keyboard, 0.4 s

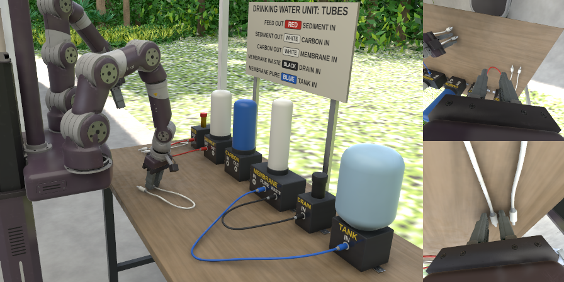R -202 618 1337, -24 95 18, -61 -1 -79, 25. L -357 385 1575, 29 95 -8, -41 20 89, 28. Base. Camera 636, 1 32 95, 100 -2 0

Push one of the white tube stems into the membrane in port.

R> f2 s1
